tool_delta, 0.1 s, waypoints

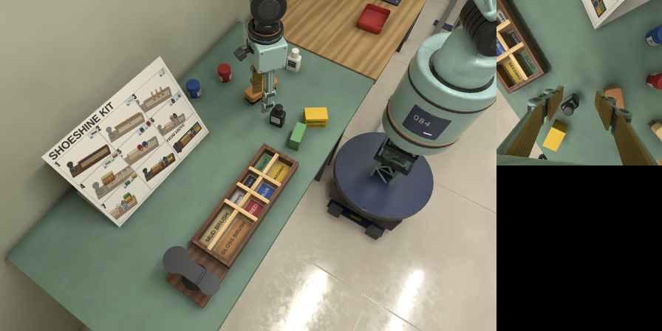R 43 853 718, 0 100 -2, -34 2 94, 72. Camera 1814, 0 88 48, 100 0 0

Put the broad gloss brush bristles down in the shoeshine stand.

R486546508497499483500
